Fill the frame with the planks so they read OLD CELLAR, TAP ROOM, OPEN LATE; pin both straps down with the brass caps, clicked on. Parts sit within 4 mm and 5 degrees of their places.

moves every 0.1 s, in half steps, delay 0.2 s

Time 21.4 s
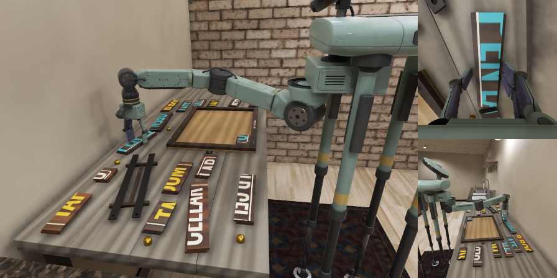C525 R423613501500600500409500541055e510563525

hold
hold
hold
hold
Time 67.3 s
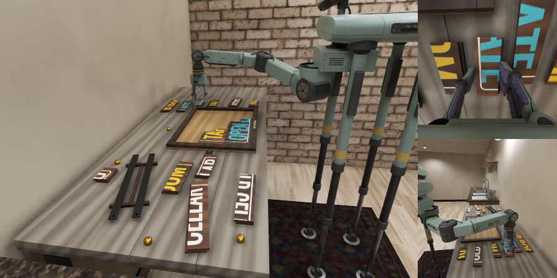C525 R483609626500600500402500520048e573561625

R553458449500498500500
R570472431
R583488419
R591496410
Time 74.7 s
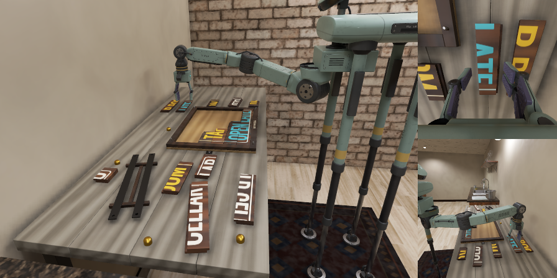C525 R462605616500600500401500517064e550560607

hold
R500522500
R498540501
R498544501
R500528500
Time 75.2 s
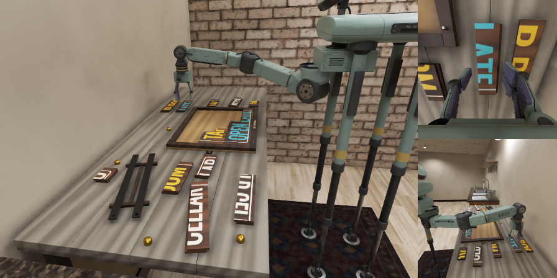C525 R462606616500600500401500517064e551560608

R502512499
hold
hold
R500500500500500500474
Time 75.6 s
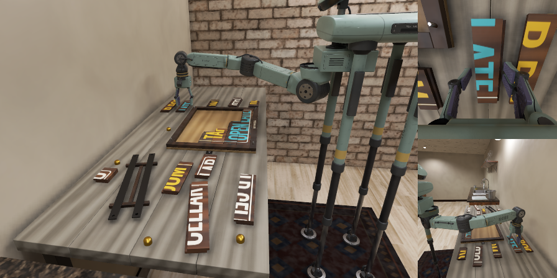C525 R462613616500600500401500517064e551564609

hold
hold
hold
hold
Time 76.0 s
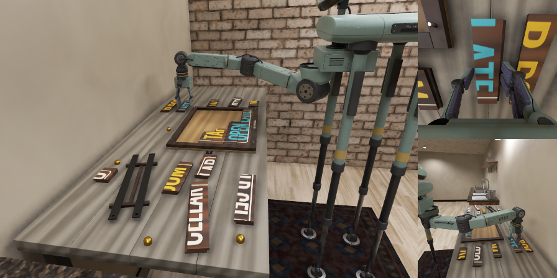C525 R462613616500600500401500517052e551564609

hold
hold
hold
hold
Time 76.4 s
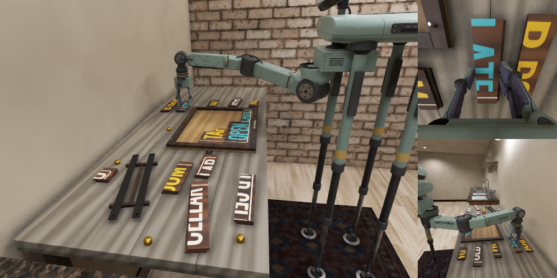C525 R462613616500600500401500517048e551564609

hold
R500480500
R501458497
R517444486
R535446472
R561458453
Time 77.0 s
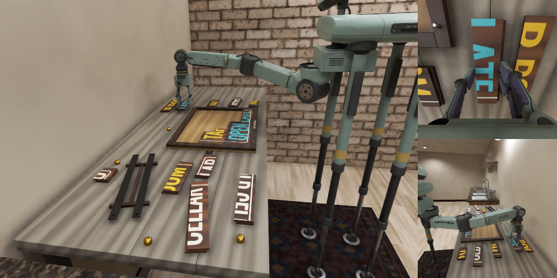C525 R462608616500600500401500517048e552560609

R579474439
R593488428
R603496421
R606500418
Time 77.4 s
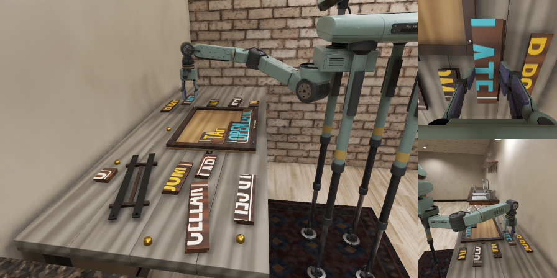C525 R473600607499600501401499517048e562556616

R608500417
R608498417
R608500417
R606500418
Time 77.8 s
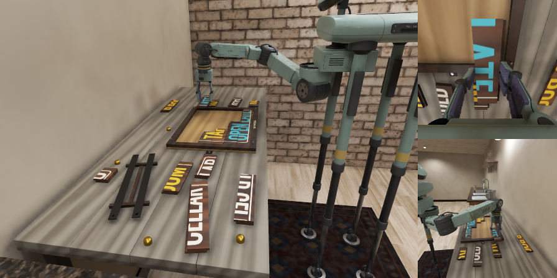C525 R497600589499600501401499517048e581552626

R606502418497502497500
R598504425
R586510433
R563516448
